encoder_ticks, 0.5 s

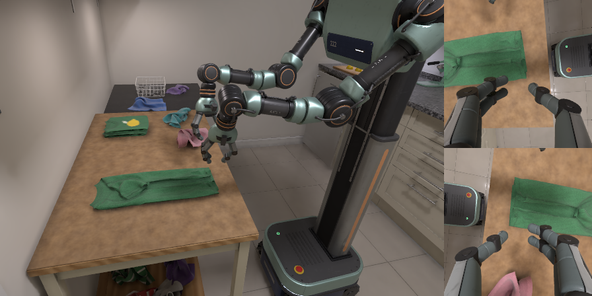R joints 31 -11 68 6 -94 -5, 594 -83 163, 7 28 -96, 98 17 12, 32, tips 0 -25 145, 12 24 147, -12 24 147. L joints 32 -11 68 6 -94 -5, 594 83 163, 7 -28 -96, -98 18 -12, 33, tips 0 26 145, 12 -24 146, -12 -25 146. Torso joints 849. Base. Camera 793 796 632, -25 -83 -50, -96 26 5
2405,1922,2820,2118,980,1996,32,0,-25,145,12,24,147,-12,24,147,2407,1922,2818,2118,978,1990,33,0,26,145,12,-24,146,-12,-25,146,849,0,0,2048

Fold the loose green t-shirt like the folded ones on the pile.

2404,1922,2818,2118,983,1995,32,0,-25,145,12,24,147,-12,24,147,2405,1922,2818,2118,980,1989,34,0,26,145,12,-24,146,-12,-25,146,798,0,0,2048
